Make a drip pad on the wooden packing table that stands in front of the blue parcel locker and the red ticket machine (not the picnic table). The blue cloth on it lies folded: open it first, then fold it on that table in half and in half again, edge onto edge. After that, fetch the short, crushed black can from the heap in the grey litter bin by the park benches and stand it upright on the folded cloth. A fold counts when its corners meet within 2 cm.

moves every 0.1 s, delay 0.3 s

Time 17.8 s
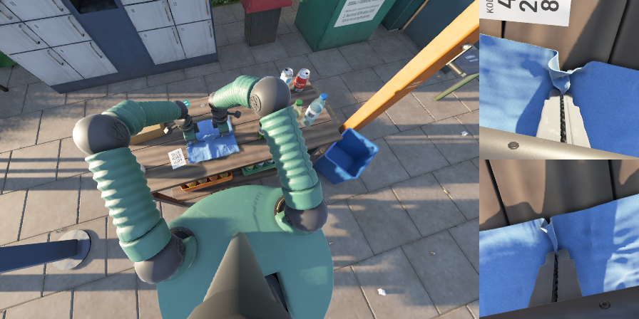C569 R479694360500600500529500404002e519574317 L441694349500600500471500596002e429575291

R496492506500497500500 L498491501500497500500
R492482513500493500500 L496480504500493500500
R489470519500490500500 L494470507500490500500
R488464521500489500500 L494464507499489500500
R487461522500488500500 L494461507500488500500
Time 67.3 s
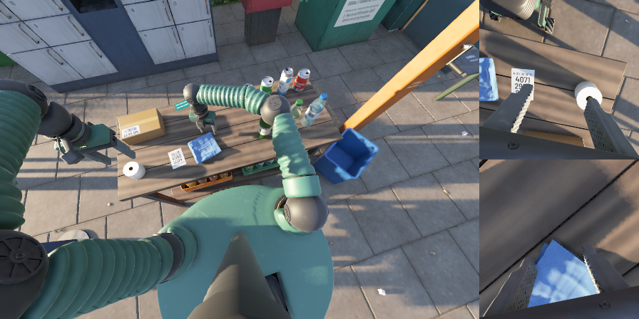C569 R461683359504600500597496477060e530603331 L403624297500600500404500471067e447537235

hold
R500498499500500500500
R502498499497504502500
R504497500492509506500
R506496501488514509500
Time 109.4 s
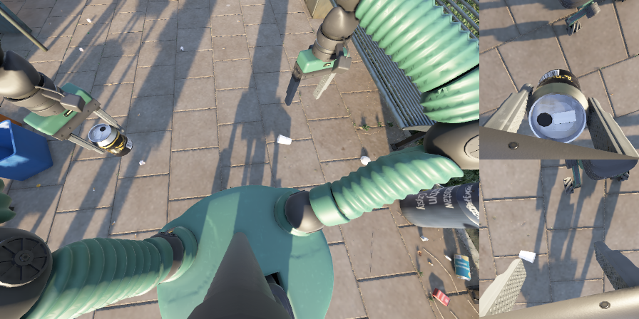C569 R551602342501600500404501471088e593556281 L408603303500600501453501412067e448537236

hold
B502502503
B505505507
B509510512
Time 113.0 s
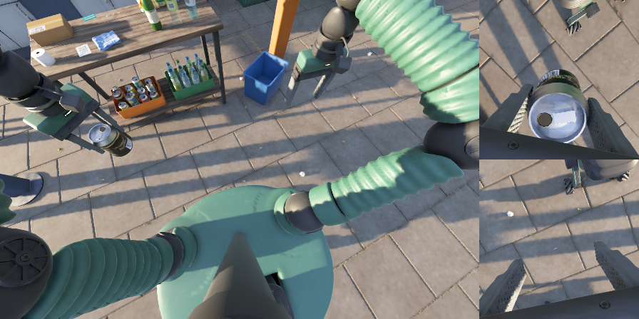C569 R551602342501600499404500471088e590556282 L408603303500600501453501412067e446537236

B521522528
B517518523
B514514518
B510510513
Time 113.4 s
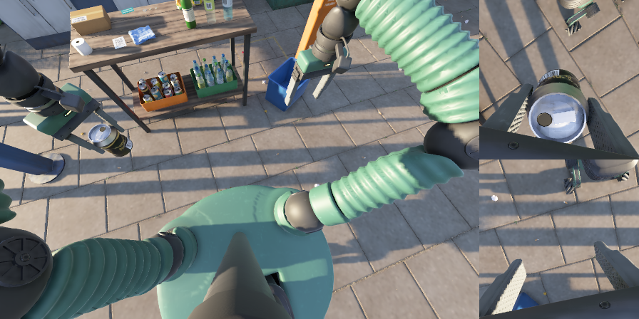C569 R551602342501600499404500471088e593556280 L408603303501600500453501412067e448537235

B506506508
hold
B504500501
B509501500
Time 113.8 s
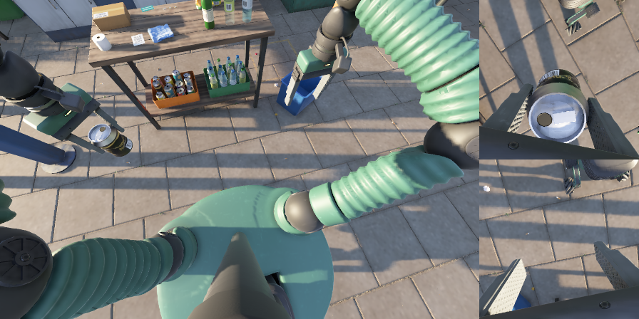C569 R551602342501600499404501471088e594556280 L408603303501600500453501412067e449537235

B515502499
B521503499
B527503500
B532504500
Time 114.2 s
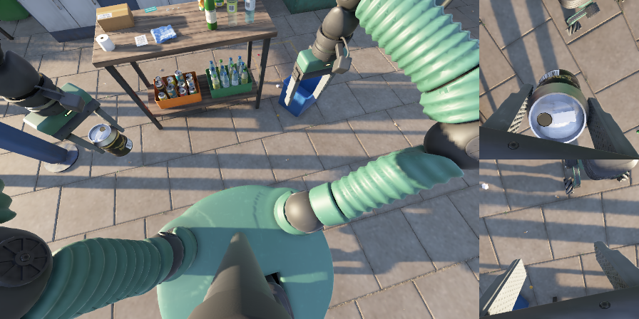C569 R550602342500600500404500471088e591556282 L408602303500600501453501412067e446537237

B537504500
B543505500
B548505500
B552506500
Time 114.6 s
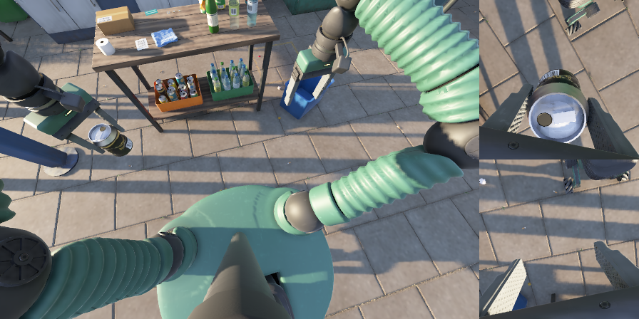C569 R550602342500600500404500471088e591556283 L408603303500600501453501412067e446537238

B556506500
B559507500
B563507500
B566507500
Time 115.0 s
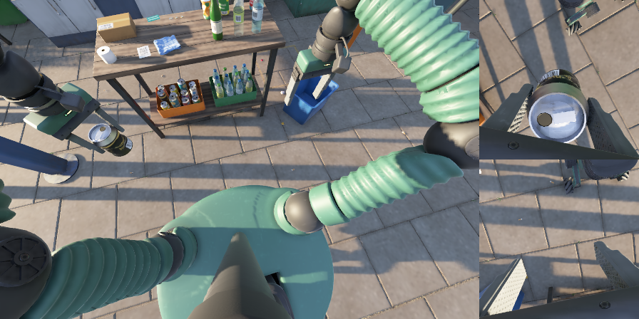C569 R550603342500600500404500471088e592556280 L408603303500600501453500412067e447537236

B568507500
B570508499
B572508499
B572508500
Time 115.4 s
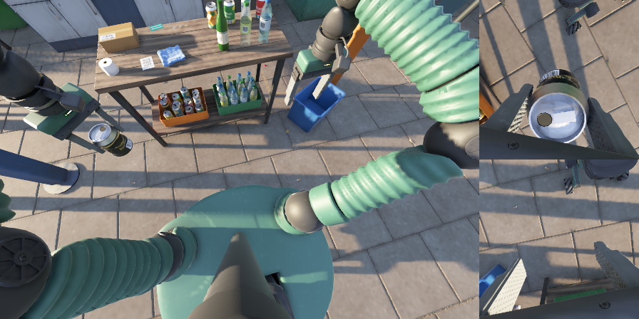C569 R551602342500600500404500471088e592556281 L408603303500600501453501412067e447537236

B572509500
B573509500
B573508500
B571508500
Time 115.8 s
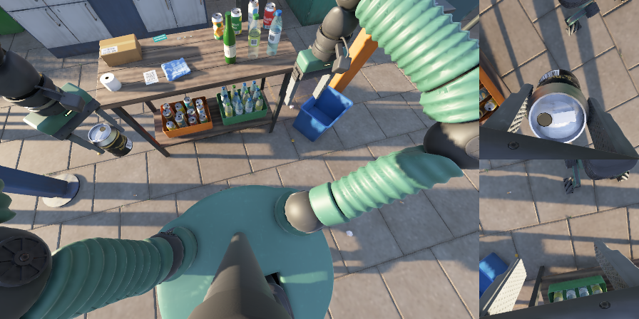C569 R551603342500600500404500471088e592556280 L408603303500600500453500412067e447537235

B569508500
B568508500
B565507500
B562507499
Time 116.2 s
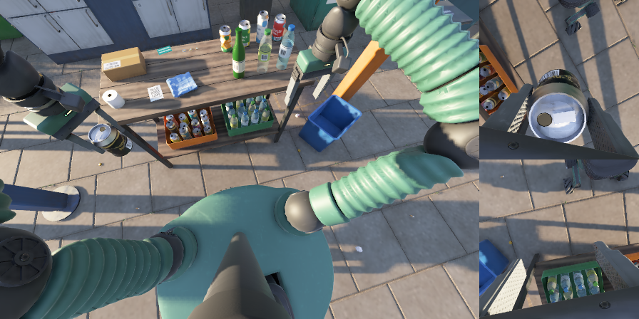C569 R551603342500600499404500471088e593556280 L408603303500600500453500412067e448537235

B559506499
B555506500
B551506500
B546506500
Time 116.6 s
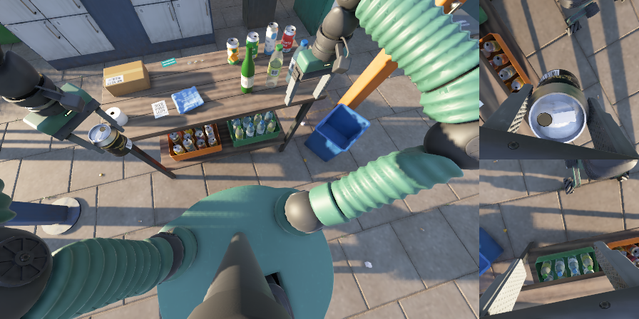C569 R551603342500600499404500471088e593556280 L408603303500600500453500412067e448537235

B541505500
B536504500
B531503500
B526503500
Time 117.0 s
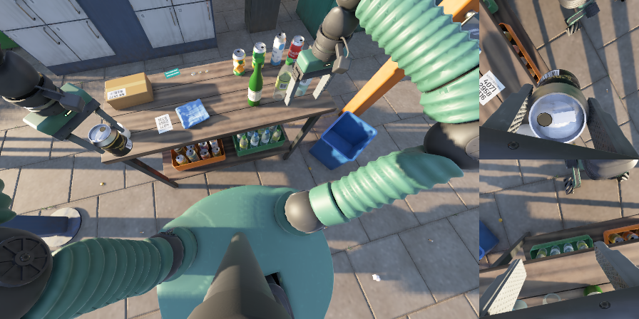C569 R551603342500600499404500471088e592556281 L408603303500600500453500412067e447537237

B520502500
B514502500
B508501500
hold
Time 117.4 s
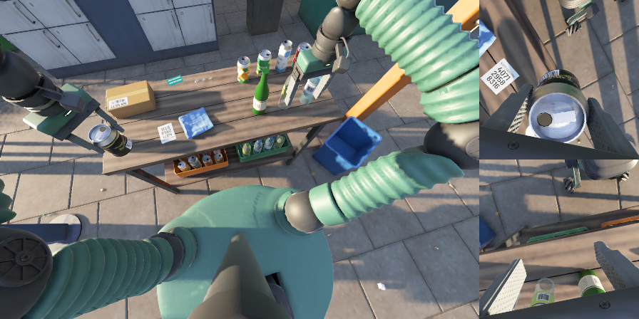C569 R551603342500600499404500471088e592556280 L408603303500600500453500412067e447537236

hold
hold
hold
hold
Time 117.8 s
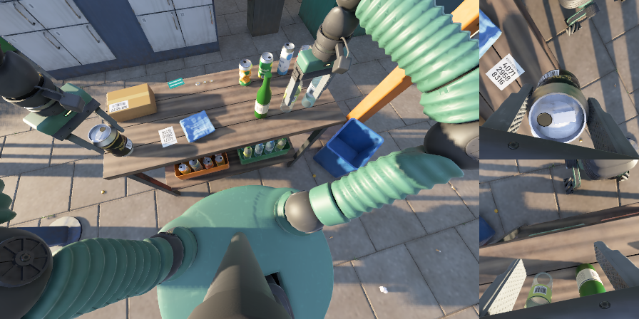C569 R551603342500600499404500471088e593556279 L408603303500600500453500412067e448537235

hold
hold
L504502504
L509507512
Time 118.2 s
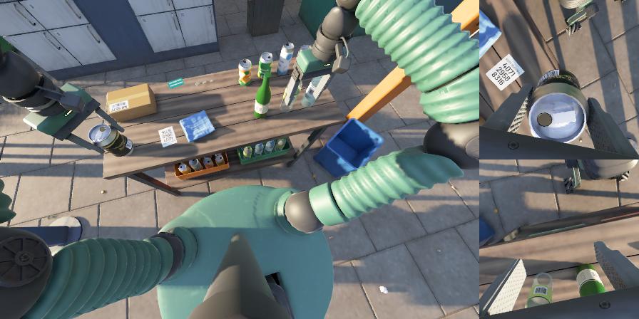C569 R551603342500600499404500471088e592556280 L408603303500600500453500412067e447537235

L517515523
L523521532
L528524539
L530525541
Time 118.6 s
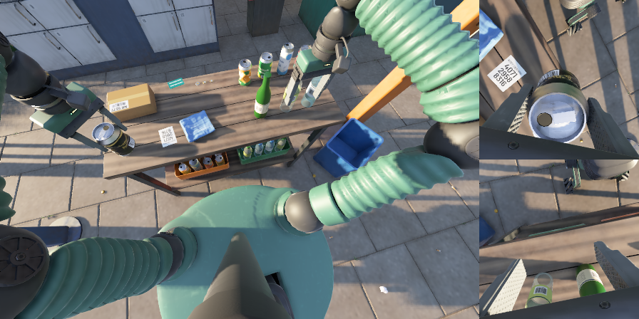C569 R551602342500600500404500471088e592556280 L410604306500600500453500412067e446537236

L530525542
L530525542
L530526542
L531526542
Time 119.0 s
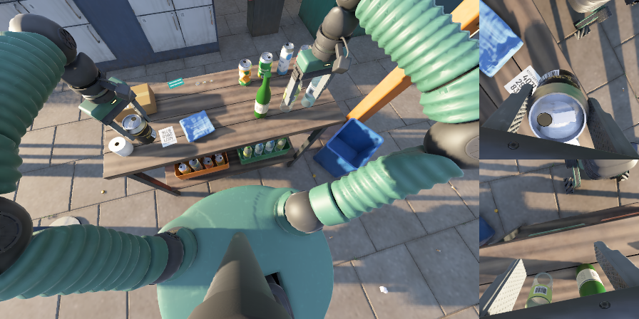C569 R551603342500600500404500471088e592556280 L421614321500600499453499412067e434541245

L530526542
L529527541
L527531537e503529540
L523536532e504529536
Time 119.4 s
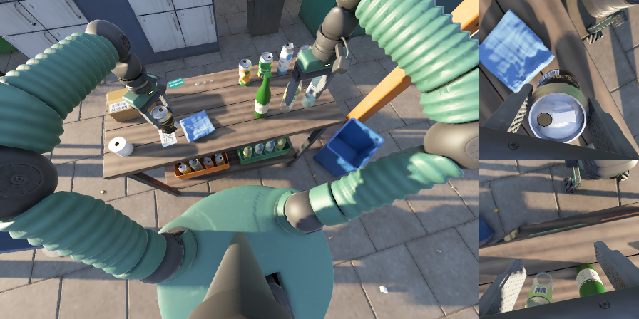C569 R551602342500600500404500471088e593556280 L433626339500600499453499412067e428549262

L518541526e504527530
L513542520
L508534513
L504521507
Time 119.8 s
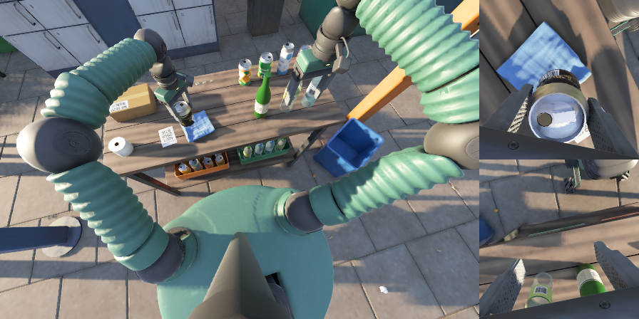C569 R551602342500600500404500471088e592556279 L444639355500600499453500412067e429561279

L501509503
hold
hold
hold
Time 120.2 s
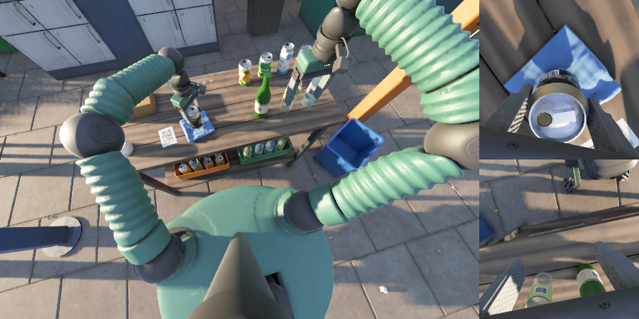C569 R551603341500600500404500471088e592556279 L449654361500600500453500412067e430569286

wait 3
L499498498
hold
L499498499
hold
hold
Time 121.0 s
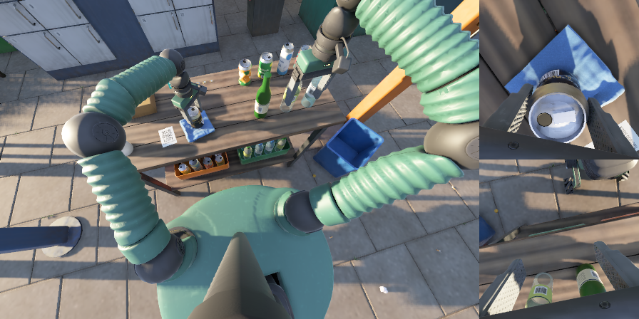C569 R551603342500600500404500471088e592556279 L449655362500600500453500412067e430569287

L499500499
L499502498
L499504498
L500505499
L500505499
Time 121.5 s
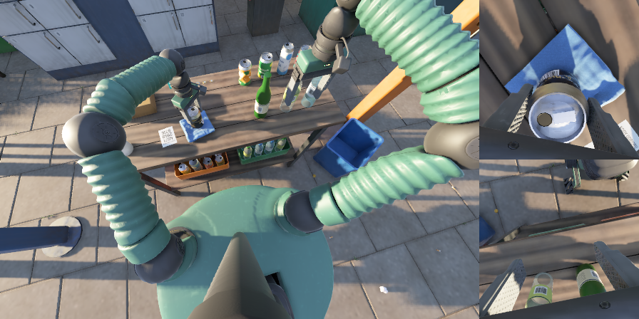C569 R551603342500600500404500471088e592556279 L449655362500600500453500412067e430569287

L499504499
L500498499
L500498500
hold
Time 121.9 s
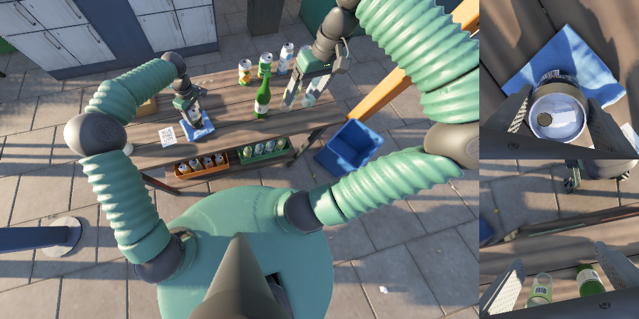C569 R551603342500600500404500471088e592556280 L449657362500600500453500412067e430570288

hold
hold
hold
L499499499500500500519
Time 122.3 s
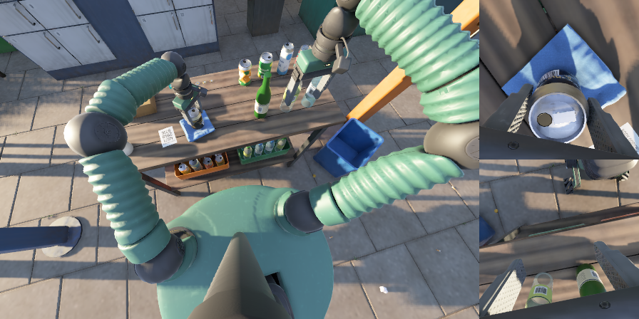C569 R551603342500600499404500471088e592556279 L449657362500600500453500412067e430570287

L499497499
L499487499
L499474499
L499461498
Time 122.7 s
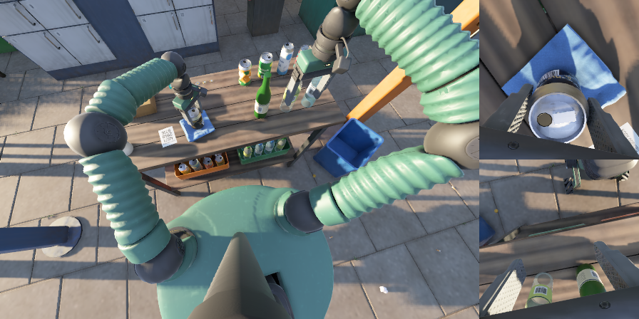C569 R551603342500600500404500471088e592556280 L449657362500600500453500412080e430570287

L499453496
L493456488
L486462477
L480468468
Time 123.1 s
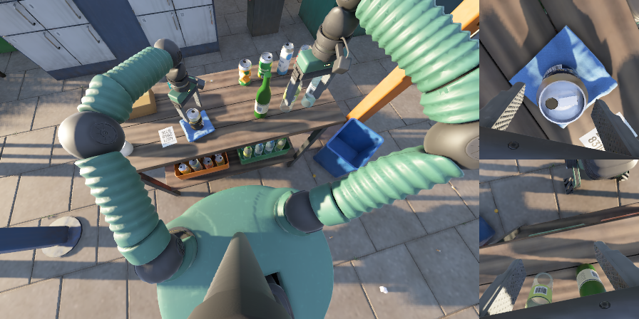C569 R551603341500600500404500471088e592556279 L449643361500600501453501412086e432565285

L477472463e488475465
L475474461
L476475462
L480478468
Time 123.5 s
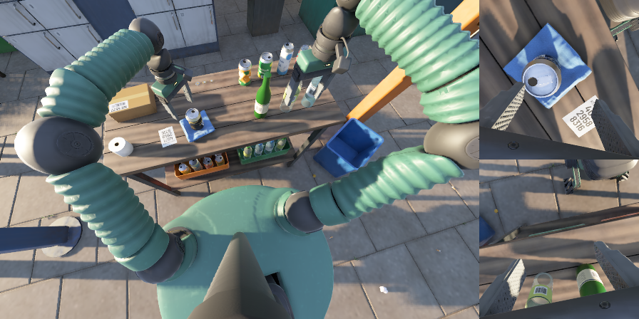C569 R551603341500600499404500471088e592556279 L443630352500600501453501412086e431557276

L485483476
L492491486
hold
hold
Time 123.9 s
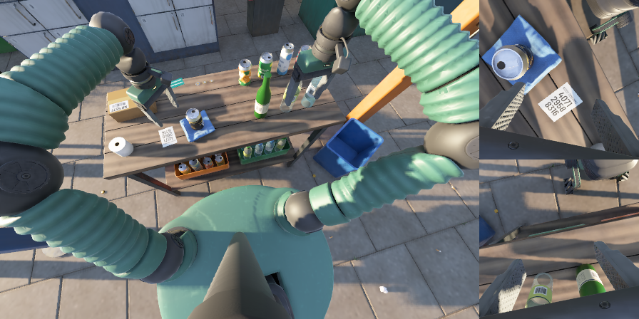C569 R551603342500600499404500471088e592556280 L434620338500600501453501412086e429547259

L499499499
hold
hold
hold
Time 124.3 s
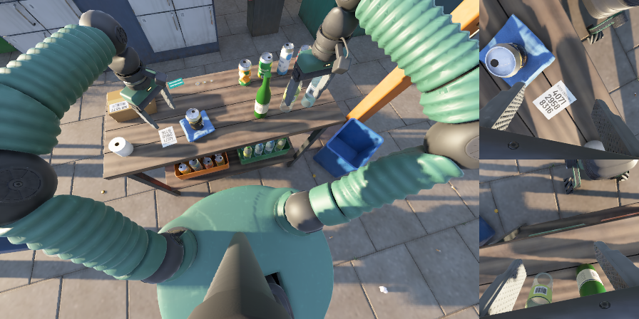C569 R551603342500600499404500471088e592556280 L433620336500600500453500412086e430546258

hold
hold
hold
hold
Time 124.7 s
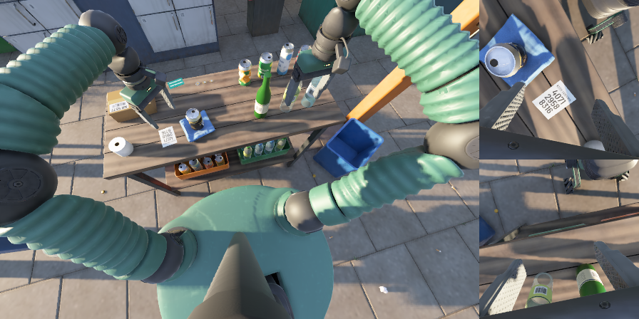C569 R551603342500600500404500471088e592556280 L433620336500600500453500412086e430546258

hold
hold
hold
hold
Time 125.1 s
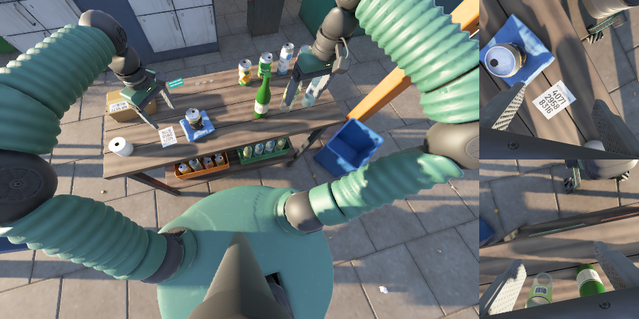C569 R551603342500600500404500471088e592556280 L433620336500600500453500412086e430546258

done
